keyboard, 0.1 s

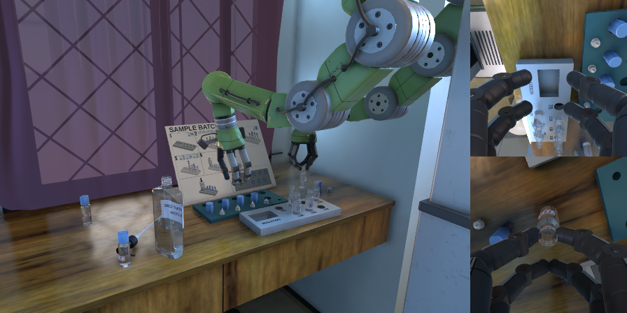R 259 337 1171, 0 100 1, -98 0 -18, 12, tips 18 -14 146, 18 14 146, -18 6 143, -18 -6 143. L 6 286 875, 19 98 9, -43 0 90, 34, tips 18 25 147, 18 -25 147, -18 -25 146, -18 25 146. Base. Camera 1206, 0 25 97, 100 -1 0

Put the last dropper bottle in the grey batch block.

R> a3 r5 s22 x12 L> x1
